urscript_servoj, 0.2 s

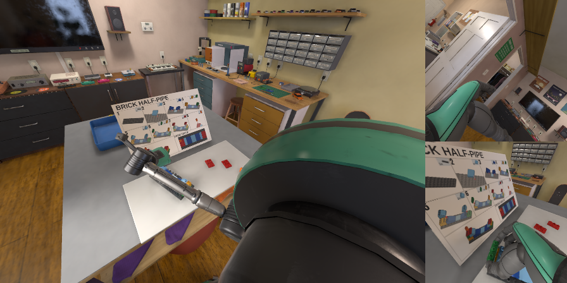R joints 17 12 -15 102 -27 -92 105, 543 -275 75, 51 4 -86, 7 -100 0, 27, tips 15 18 124, 16 75 125, 6 45 63, -10 42 56, -22 42 51. L joints -24 12 81 143 95 -53 50, 281 449 425, 84 -54 -2, -53 -82 -22, 96, tips 15 12 123, 21 -106 124, 4 -106 125, -13 -107 122, -28 -104 102. Torso joints 324. Base. Head -51 36. Camera 77 -68 553, 48 -63 -62, -78 -63 4
servoj([0.3004, 0.2044, -0.2691, 1.7866, -0.4764, -1.6105, 1.8386]) # right
rq_move(183) # right
set_thumb([0.015, 0.018, 0.124]) # right
set_index([0.016, 0.075, 0.125]) # right
set_middle([0.006, 0.045, 0.063]) # right
set_ring([-0.010, 0.042, 0.056]) # right
set_little([-0.022, 0.042, 0.051]) # right
servoj([-0.4104, 0.2056, 1.4059, 2.5005, 1.6560, -0.9247, 0.8777]) # left
rq_move(0) # left
set_thumb([0.015, 0.012, 0.123]) # left
set_index([0.021, -0.106, 0.124]) # left
set_middle([0.004, -0.106, 0.125]) # left
set_ring([-0.013, -0.107, 0.122]) # left
set_little([-0.028, -0.104, 0.102]) # left
set_torso([0.324])
set_base([0.000, 0.000, 0.0000])
set_head([-0.8907, 0.6346])

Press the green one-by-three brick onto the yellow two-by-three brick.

servoj([0.2895, 0.2020, -0.2699, 1.7699, -0.4804, -1.5864, 1.8536]) # right
rq_move(224) # right
set_thumb([0.016, 0.038, 0.120]) # right
set_index([0.017, 0.056, 0.121]) # right
set_middle([0.006, 0.044, 0.063]) # right
set_ring([-0.010, 0.042, 0.057]) # right
set_little([-0.021, 0.042, 0.051]) # right
servoj([-0.4102, 0.2057, 1.4051, 2.4998, 1.6560, -0.9245, 0.8769]) # left
set_base([0.000, 0.000, 0.0001])
